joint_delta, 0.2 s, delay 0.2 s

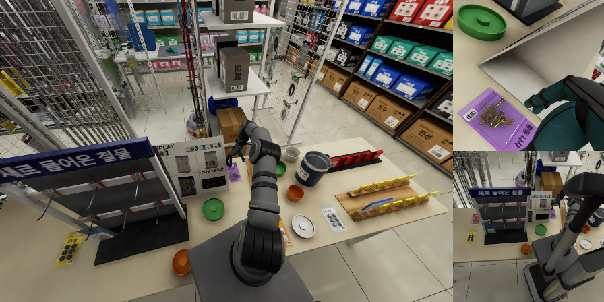R joints 40 70 20 50 4 84 -105, 480 -188 68, -28 -9 -96, 16 98 -14, 69, tips 12 -1 105, 17 80 107, 4 80 105. Torso joints 572. Base. Camera 11 121 764, 61 -32 -73, -46 -89 0

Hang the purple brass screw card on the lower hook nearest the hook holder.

R551469526611562473526501t500500500i500503498m500500500 B500500500
